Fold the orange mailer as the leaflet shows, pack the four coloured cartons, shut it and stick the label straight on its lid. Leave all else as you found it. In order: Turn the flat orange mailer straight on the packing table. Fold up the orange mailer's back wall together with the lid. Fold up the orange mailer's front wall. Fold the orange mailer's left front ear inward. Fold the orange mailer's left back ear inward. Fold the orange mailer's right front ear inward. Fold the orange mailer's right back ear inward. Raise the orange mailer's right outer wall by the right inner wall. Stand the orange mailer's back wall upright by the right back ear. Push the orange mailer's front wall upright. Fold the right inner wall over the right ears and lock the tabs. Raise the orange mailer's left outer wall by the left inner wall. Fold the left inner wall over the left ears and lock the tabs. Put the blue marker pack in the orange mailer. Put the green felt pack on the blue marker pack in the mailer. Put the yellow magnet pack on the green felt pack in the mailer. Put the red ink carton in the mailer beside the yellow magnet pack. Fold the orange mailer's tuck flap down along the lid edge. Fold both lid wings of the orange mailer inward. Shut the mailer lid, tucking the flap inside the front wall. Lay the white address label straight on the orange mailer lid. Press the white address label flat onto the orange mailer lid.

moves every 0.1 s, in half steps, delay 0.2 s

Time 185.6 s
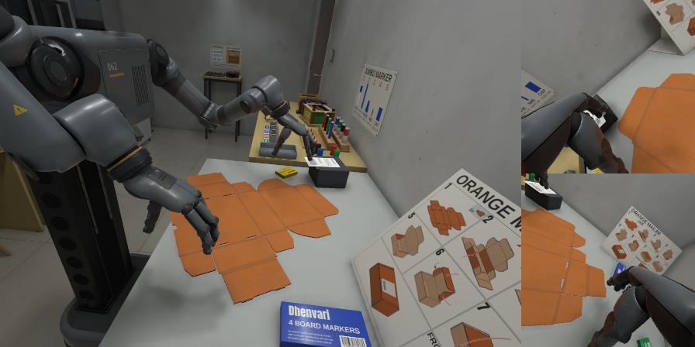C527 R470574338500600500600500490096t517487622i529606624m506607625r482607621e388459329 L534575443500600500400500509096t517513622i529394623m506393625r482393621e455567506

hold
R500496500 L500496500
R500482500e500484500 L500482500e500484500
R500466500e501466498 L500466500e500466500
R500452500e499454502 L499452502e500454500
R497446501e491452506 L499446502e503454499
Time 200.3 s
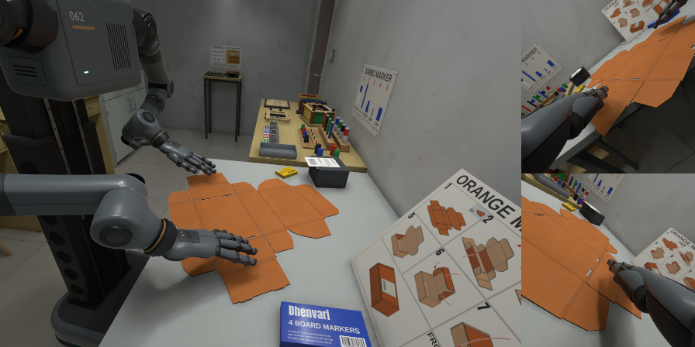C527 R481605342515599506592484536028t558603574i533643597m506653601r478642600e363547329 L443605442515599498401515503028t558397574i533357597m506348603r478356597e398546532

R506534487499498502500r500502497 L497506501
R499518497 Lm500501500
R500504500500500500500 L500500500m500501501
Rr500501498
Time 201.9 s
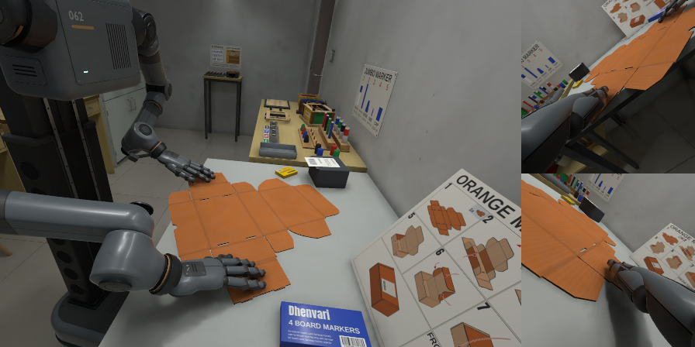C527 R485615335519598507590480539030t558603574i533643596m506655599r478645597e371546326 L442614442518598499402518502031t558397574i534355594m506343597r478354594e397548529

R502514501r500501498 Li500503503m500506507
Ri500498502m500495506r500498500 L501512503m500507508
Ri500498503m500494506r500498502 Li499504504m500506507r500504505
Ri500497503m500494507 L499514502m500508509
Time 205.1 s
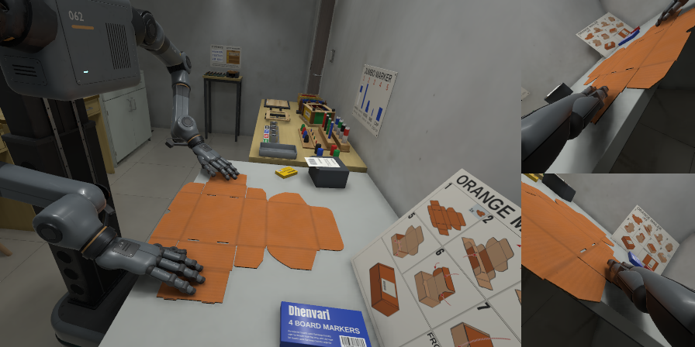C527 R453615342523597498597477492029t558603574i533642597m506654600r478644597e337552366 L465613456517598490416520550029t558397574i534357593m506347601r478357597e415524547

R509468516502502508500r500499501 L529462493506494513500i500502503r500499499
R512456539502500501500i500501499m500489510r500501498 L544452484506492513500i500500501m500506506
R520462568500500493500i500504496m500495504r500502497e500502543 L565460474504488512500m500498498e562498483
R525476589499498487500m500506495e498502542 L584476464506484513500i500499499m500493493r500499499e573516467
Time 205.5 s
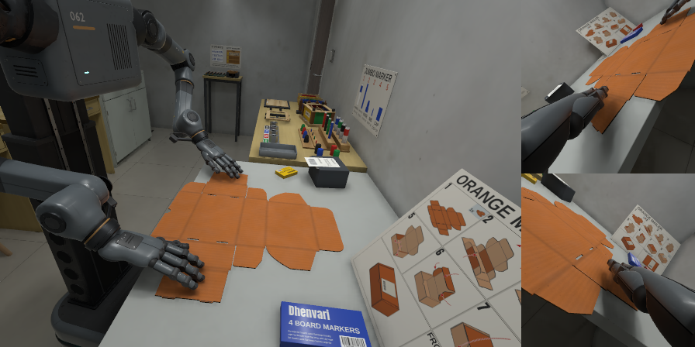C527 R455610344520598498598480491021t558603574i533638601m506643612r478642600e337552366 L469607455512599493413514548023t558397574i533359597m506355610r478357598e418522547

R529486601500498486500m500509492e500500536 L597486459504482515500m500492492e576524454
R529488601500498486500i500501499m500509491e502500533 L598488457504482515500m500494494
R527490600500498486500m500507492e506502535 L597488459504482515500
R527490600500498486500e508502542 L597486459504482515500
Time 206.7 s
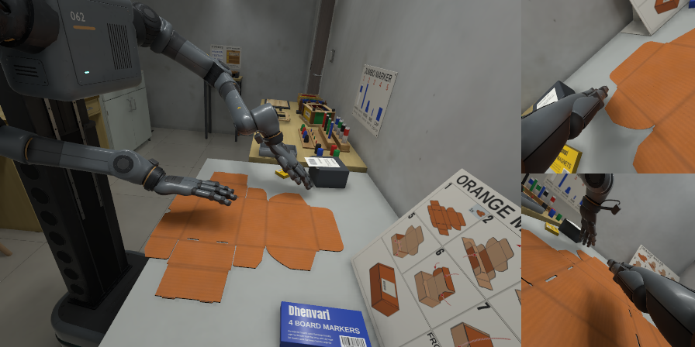C527 R468601391543590498590457494028t558603574i533643597m506653601r478644597e339553390 L527596430481598501403481514028t558397574i533358596m506347602r478356597e461527511

L560492475503490507500
L523496491502496501500
hold
hold
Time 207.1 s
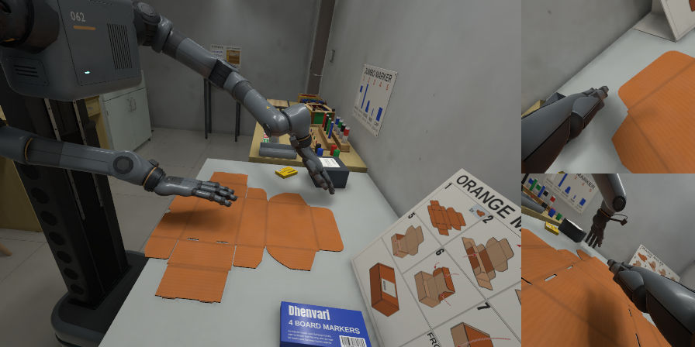C527 R468602391543590498590457494028t558603574i533643597m506653601r478644597e339553389 L542594423473596501404473504028t558397574i533358596m506347602r478356597e470524491

hold
hold
R501502498
L500502500
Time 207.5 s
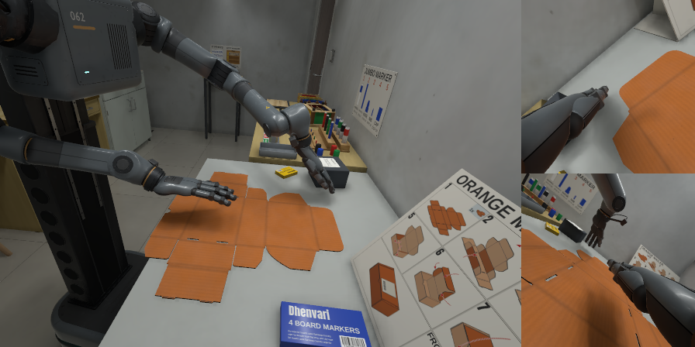C527 R468601391543590498590457495028t558603574i533643597m506653601r478644597e339553389 L542594424474596501404474504028t558397574i533358596m506347602r478356597e470524491

R500502500
hold
hold
hold
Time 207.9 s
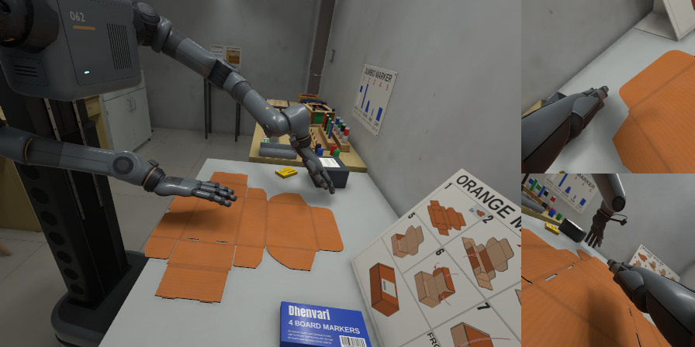C527 R468602391543590498590457494028t558603574i533643597m506653601r478644597e339553389 L542595424474597501404474504028t558397574i533358596m506347602r478356597e470525491

Lt503501500i500501501m500501500
Lt518516509i499508509m500518514r501506507
Lt522544528i498516516m500564523r504539522
Lt503573543i496531523m500598495r508585510
Lt461590542i497524517m500586459r508594468
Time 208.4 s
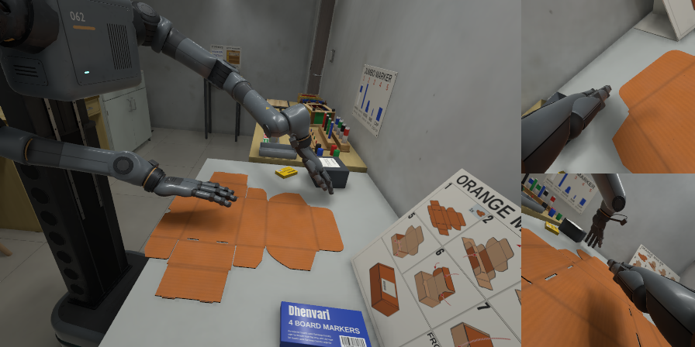C527 R468602391543590498590457494028t558603574i533643597m506653601r478644597e339553389 L542595424474597501404474504028t568404578i533362601m506358611r479359601e470525491

Lt445575524i498518510m500546452r505562449
Li499510505m500511472
Lt478523497m500501492r500502485
Lt488510497r500500495
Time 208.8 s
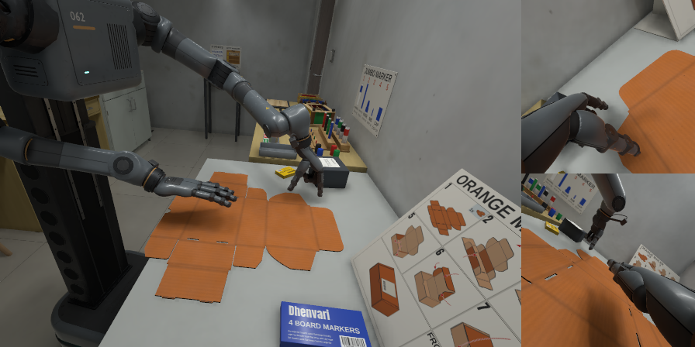C527 R468602391543590498590457494028t558603574i533643597m506653601r478644597e339553389 L542595424474597501404474504063t530503625i529391622m506456577r487460571e470525491

Ri499495505m500499501 Lt492504498m500500499r500500498
Rt503495505i496464521m500483513r501493507
Rt502485514i492418511m500428523r505454524
Rt494474522i492408470m500394490r509407506 Lt499501500
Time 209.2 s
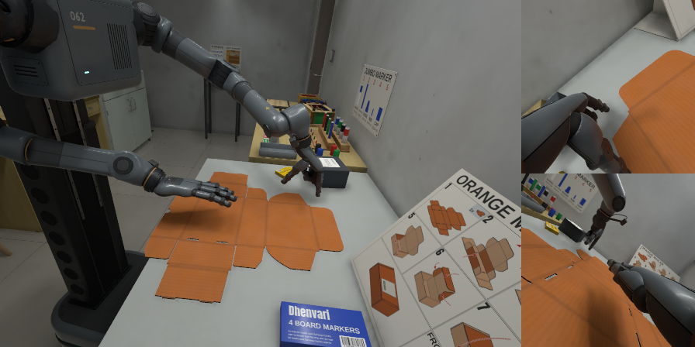C527 R468602391543590498590457494026t558603575i533639600m506652602r478644597e339553389 L542595424474597501404474504071t519512622i529394624m506456575r487460567e470525491

Rt480467524i496438451m500411448r508404460
Rt480476514i499479460r504441440
Rt485486506
Rt493495500i500500496m500500491
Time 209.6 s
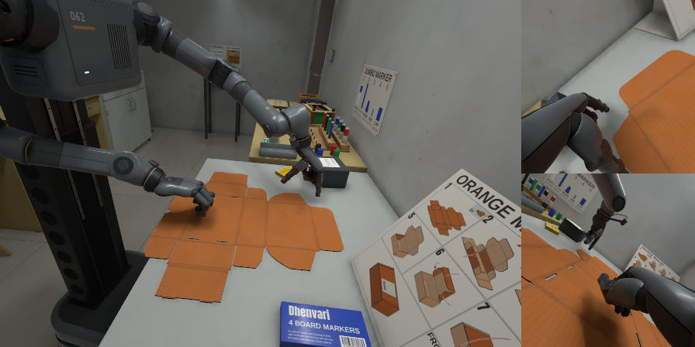C527 R468602391543590498590457494000t549574599i524542576m506541583r487541589e339553389 L542595424474597501404474504072t517513622i529395624m506456575r487460567e470525491

Ri500500498r500501496
Rt498498501i500500498m500500498
Rt499498501i500500498e500506464
Rt499499501e501512436
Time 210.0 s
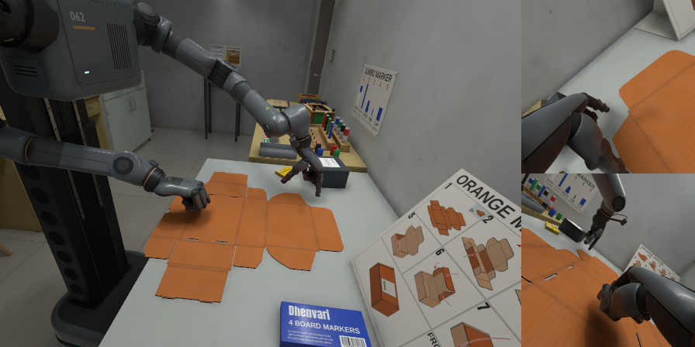C527 R468602391543590498590457494000t539566601i525542569m506540565r487538560e339553389 L542595424474597501404474504071t517513622i529395624m506456575r487460567e470525491

Ri500501498e504512426
R500498500t499500500e508510426
Ri500501498e513506422
Rt499501500i500500498e518504423 L502500501t500498501i500506502
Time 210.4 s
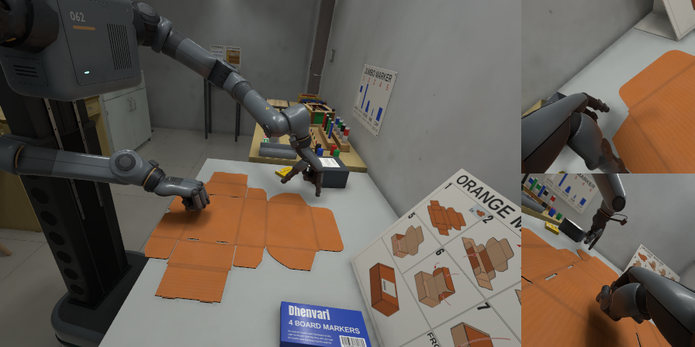C527 R468602390542591498590458494000t538564602i525542567m506540565r487538560e340555379 L542595424474597501404474504071t517513622i529395624m506456575r487460567e470525491

R502508501499500497500e513502456 L501508498499500497500t500493502i499512502
R503516502501498496500i500499499e504500498 L498518492499502494500t500488502i499515501
R503518502500498493500i500499499e497500522 L498526492500502493500t500486501i499511498
R501520506t499501499 L498524492500502493500i500508493
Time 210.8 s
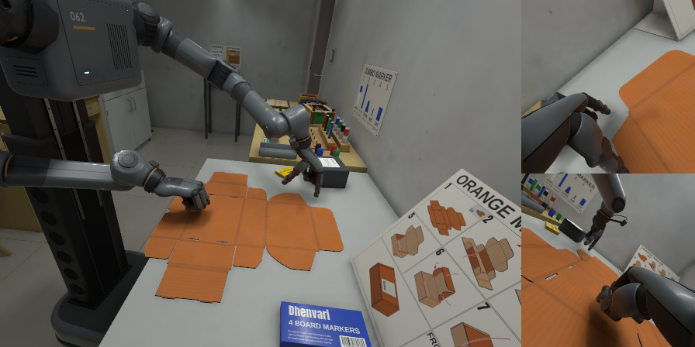C527 R468603391543590497590456495000t538564602i525543565m506540565r487538560e342556365 L542596423475597501403475504063t517510623i528404626m506456575r487460567e469525491

R499514504499500497500 L499516494i500510487
Lt500497496i500504493
R500502500 Lt500493490i500503493
Lt500495493i500501497
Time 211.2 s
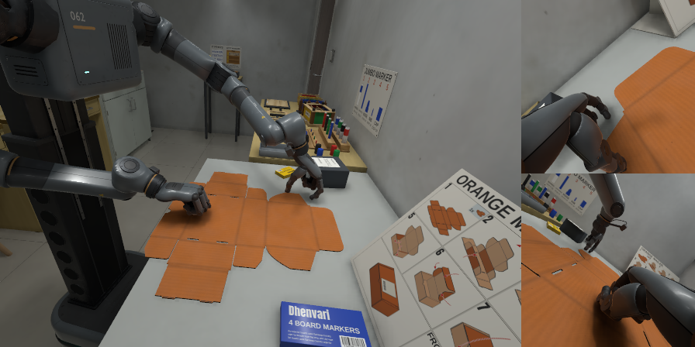C527 R469606392546589498588454495000t538563602i525543565m506540565r487538560e342556369 L542600422479598501402479505043t517497624i527419616m506456575r487460567e468527489

L500500500498500499500t500497493
Lt500497493
L500500500500500500500t500497500i500504499m500500499r500500499
Lt499500499i500500499m500501500r500501500
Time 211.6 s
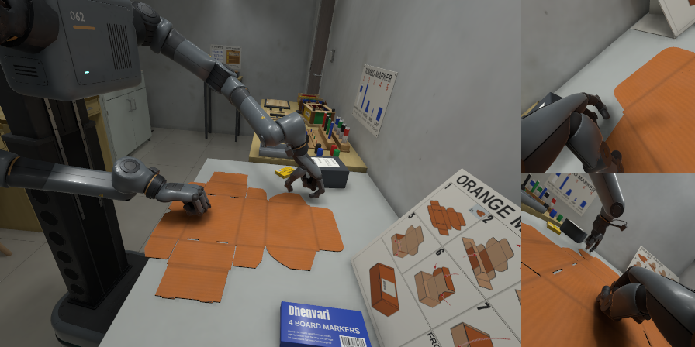C527 R469606392546589498588454495000t538563602i525543565m506540565r487538560e342556370 L542600422479598501402479505036t518490615i527420612m506456575r487460567e468527489

Lt499499498i500499500m500501500r500500501
R500498500 L500498500m500500501r500500501
hold
Lt500500499
hold
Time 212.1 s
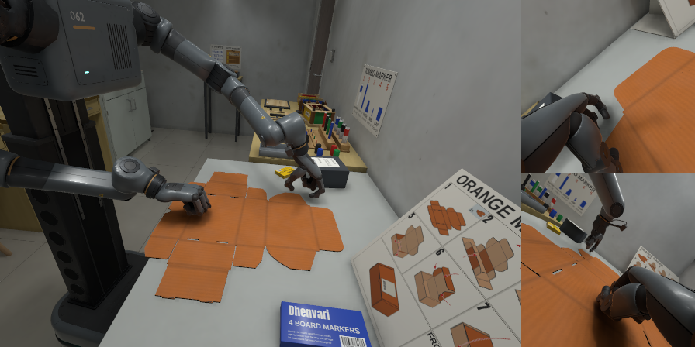C527 R469606391546589498588454495000t538563602i525543565m506540565r487538560e342556369 L543600422479598501402479505032t517487611i527420612m506457575r487460567e468527489

Ri500500499
Lm500500499
R499502502
R499508502
R500512500
R501514498
R500514500
R500516500 L500500500
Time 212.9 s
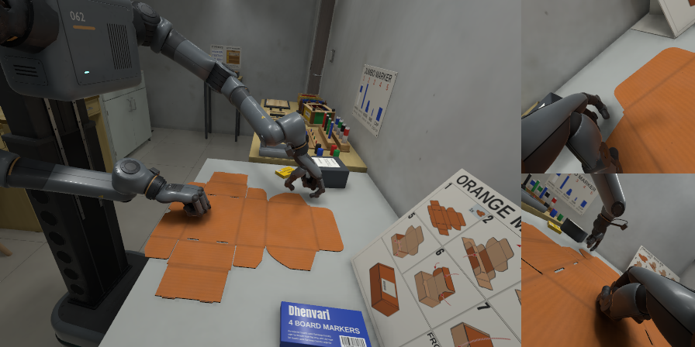C527 R469607392546589498588454495000t537564602i525543565m506540565r487538560e342556370 L543600422479598501402479505033t517487610i527420612m506456575r487460567e468527489

R501518498t500499501
R501518498t500498502
R503520499t500497502
Rt499496503i500500499
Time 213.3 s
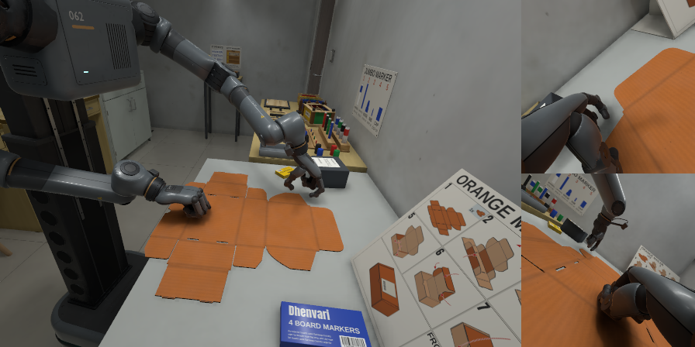C527 R469608392547588498588453495000t537566600i525543565m506540565r487538560e342556371 L542599422479598501402479505033t517487610i527420612m506456575r487460567e468527489

Ri500500499
hold
Rt499495504i500501500 L503502502
hold
Rt499494505 L504504501
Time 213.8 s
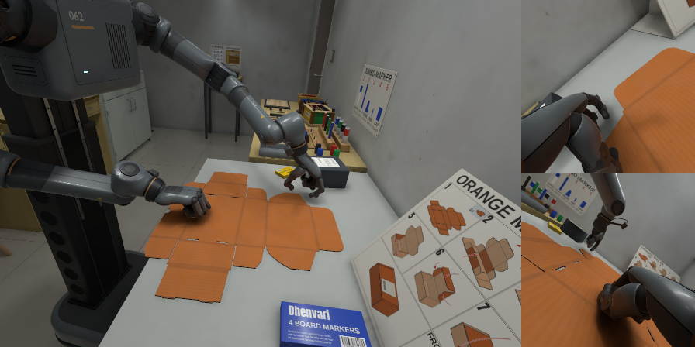C527 R468608392547588499588453495000t537567599i525544564m506540565r487538560e342556371 L542599422479598501402479505033t517487610i527420612m506456575r487460567e468527489

R503520499i500501500 L505508496500502500500
Rt499493506 L504510493
L503512495500502500500
R504520498t499492506i500500499 L504512498
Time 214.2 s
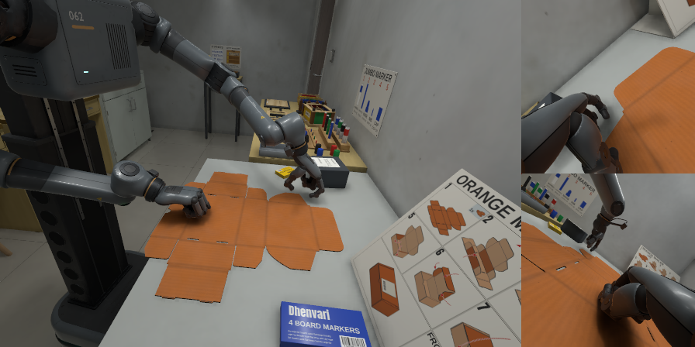C527 R468608392547588499588453495000t537567598i525546564m506540565r487538560e342556371 L542600422479598501402479506033t517487610i527420612m506456575r487460567e468527489

Rt499492507 L503512499
Rt499491507 L503510499
L503510499
Rt499490507 L504512498
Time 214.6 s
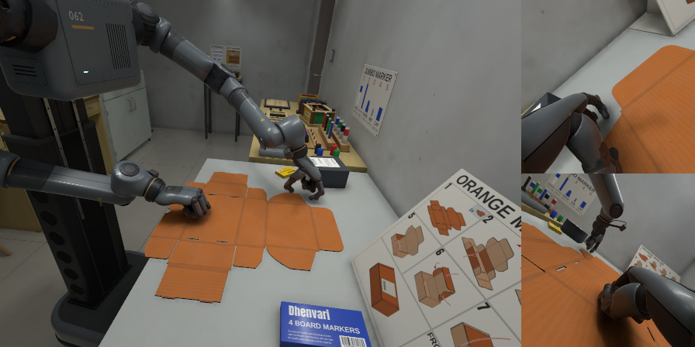C527 R468608392547588499588453495000t537567599i525547564m506540565r487538560e342556371 L542602421480598501402480507033t517487610i527420612m506456575r487460567e468528488

Rt499490508i500501500 L503512499
L504510501
Rt499489508 L504512501
L503504499
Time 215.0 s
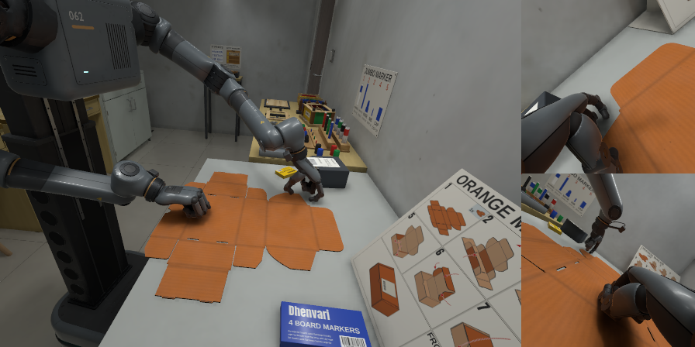C527 R468608392547588499588453495000t537567599i525547563m506540565r487538560e342556371 L542603421480598501402480507032t517487610i527420611m506456575r487460567e468529487

Rt499489509
hold
Rt499488509 Li500499501
hold
Rt500488509
hold
Rt500487510 L500504500
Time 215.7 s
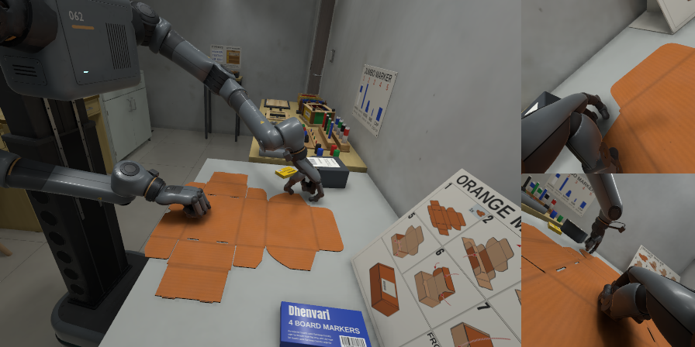C527 R469608392547588499588453495000t537566600i525548563m506540565r487538560e342556371 L542603421480598501402480507032t517487610i527420612m506456575r487460567e468529487

L496504499i500498501
Ri500499500 L492504497
Rt500486510 L491506496501500503500
L491506496
L491506496
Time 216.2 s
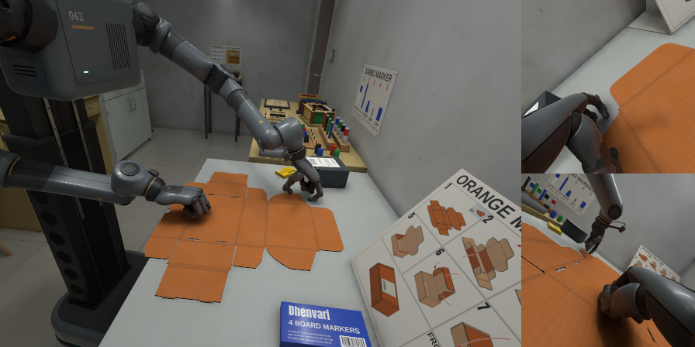C527 R469608392547588499588453494000t537566600i525547564m506540565r487538560e342556371 L541603421480598501402480507033t517487610i527419612m506456575r487460567e467529488

R502520497 L491506496i500501500
L491506496
L491506496
L491504496i500501500
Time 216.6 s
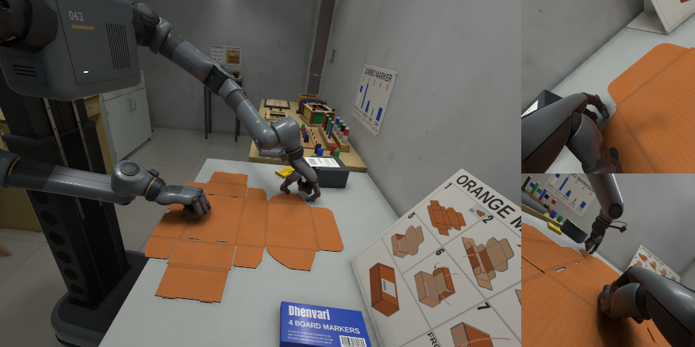C527 R469608392547588499588453494000t537566601i525547564m506540565r487538560e342556371 L539603421480598501402480507033t517487610i527419612m506456575r487460567e467529489

Rt499487508 L487506494
L503502499500500500500i499504500
Li499506500
Li499506500
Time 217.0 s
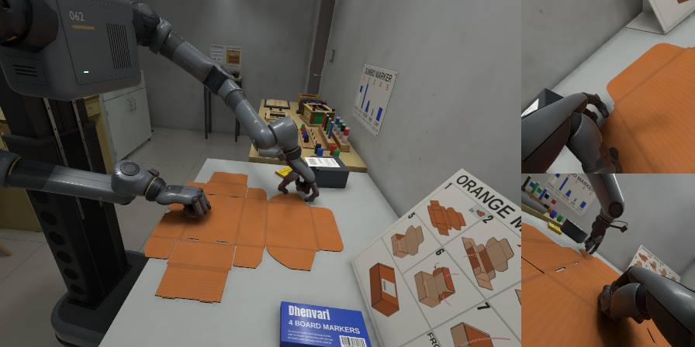C527 R469608392547588499588453495000t537565601i525547564m506540565r487538560e342556371 L537603420480598501402480506035t517487610i527415612m506456575r487460567e466530490

Rt500488508 Li499505499
Ri500499500
Li499505499
L499504497
Rt500489508 L498504496501502503500i499506499
L495500497
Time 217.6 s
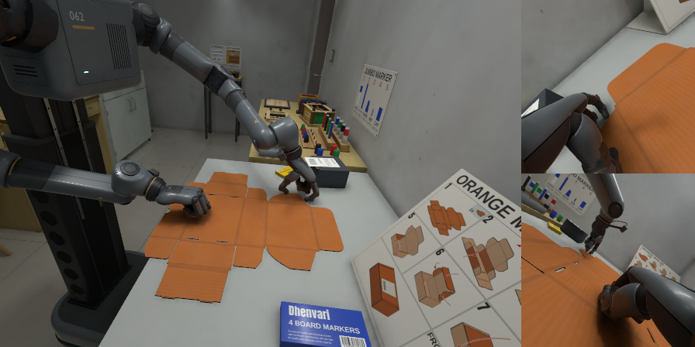C527 R469608392547588499588453494000t537565600i525546564m506540565r487538560e342556371 L538603421480598501402480506033t517487610i527419612m506456575r487460567e467530490

L495492497
L495478497i499507498
Rt500489507 L495464497
R501520498 L495466497i499508498
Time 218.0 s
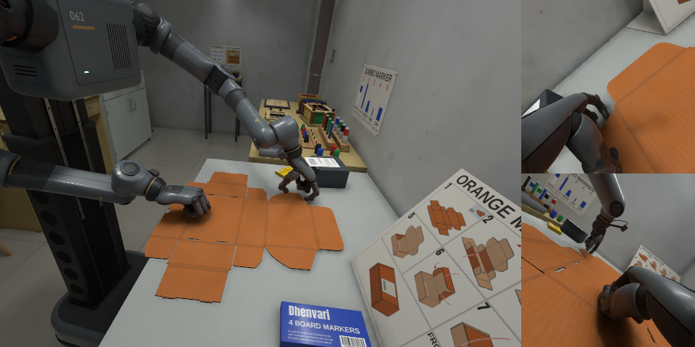C527 R469608392547588499588453495000t537565600i525546564m506540565r487538560e342556371 L538601421479598501402479506034t517487610i527418612m506456575r487460567e467529491

Rt500490507 Li499509498
hold
hold
L492482497
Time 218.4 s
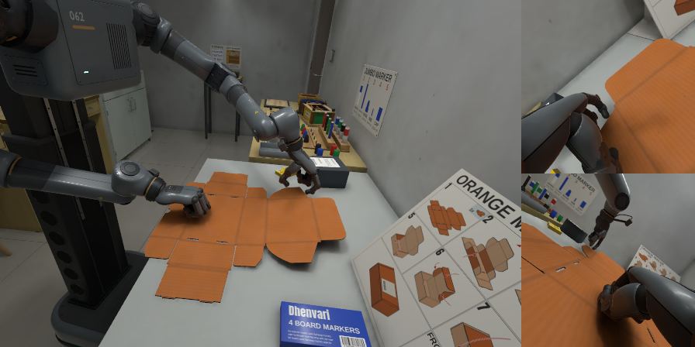C527 R469608392547588499588453494000t537566600i525546564m506540565r487538560e342556371 L538596421479598501402479506033t517487610i527419612m506456575r487460567e467528493

Rt500491507 L488462497i499509498
L482454498
L481458497
L485476497
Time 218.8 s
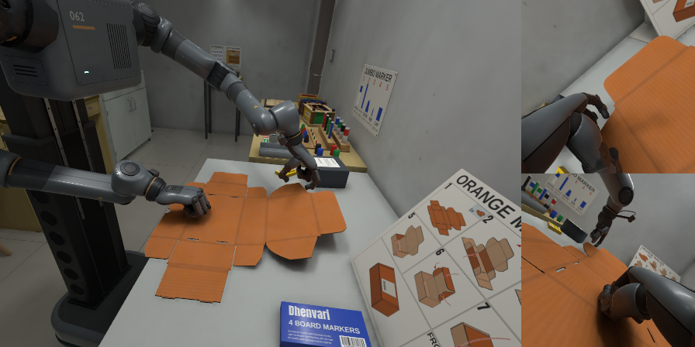C527 R469608392547588499588453495000t537566600i525546564m506540565r487538560e342556371 L537590421480598501402480506033t517487610i527419611m506456575r487460567e468527494

hold
hold
Li499508499
Rt500491506 L495502497
L488490497e504490508
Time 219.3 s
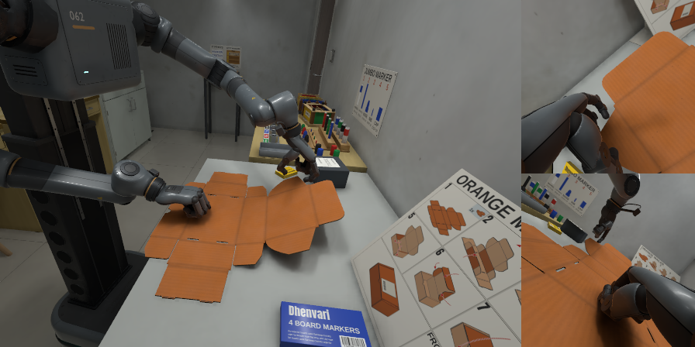C527 R469608392547588499588453495000t537566600i525546564m506540565r487538560e342556371 L535585421480598501402480506033t517487610i527420611m506456575r487460567e468525497

L481478497
Rt500492506 L476472496
R502518497 L476472496
L483484496i499508499
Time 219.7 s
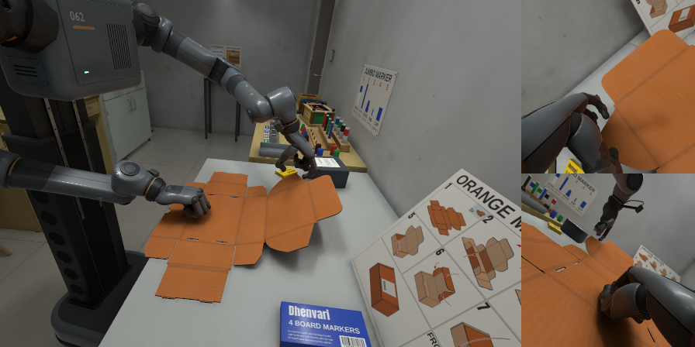C527 R469608392547588499588453495000t537566599i525546564m506540565r487538560e342556371 L533582421480598501402480506033t517487610i527420611m506456575r487460567e469523499

hold
Li500497501
Li500493501
R501520498
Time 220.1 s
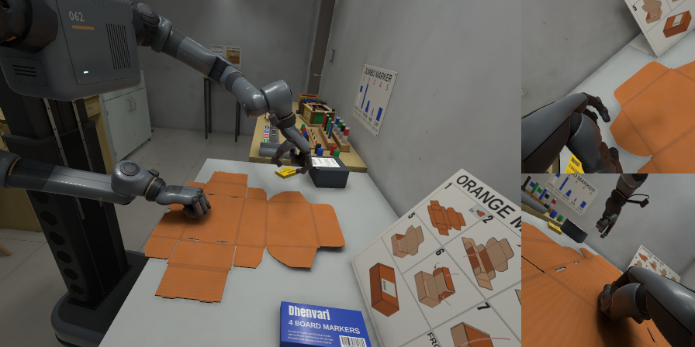C527 R469608392547588499588453495000t537566599i525546564m506540565r487538560e342556371 L530579421479598501402479507029t517487610i526427611m506456575r487460567e468523501

Rt500493506 Li500496500
L504502498
hold
L506504499
